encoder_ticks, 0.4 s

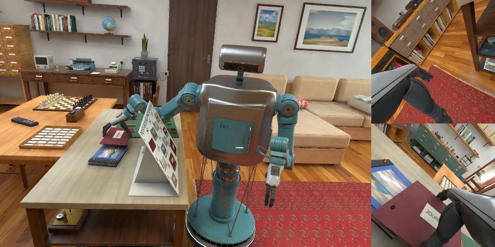R joints -22 38 60 132 28 -104 54, 262 -595 849, 0 -1 -100, 26 -97 0, 96, tips 15 -26 115, 21 119 116, 5 118 118. L joints 6 11 -13 144 1 -108 17, 368 195 760, -17 0 -99, -99 0 17, 96, tips 15 12 123, 21 -106 124, 4 -106 125. Torso joints 198. Base. Camera 1287 37 1388, -91 -23 -36, -27 96 6
1793,2479,2731,3553,2362,863,2662,96,15,-26,115,21,119,116,5,118,118,2117,2169,1900,3687,2062,818,2242,96,15,12,123,21,-106,124,4,-106,125,198,0,0,2048

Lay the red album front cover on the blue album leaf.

1956,2633,2476,3465,2324,796,2848,96,15,-20,117,21,113,118,5,115,119,2116,2169,1901,3685,2063,820,2242,96,15,12,123,21,-106,124,4,-106,125,199,0,0,2048
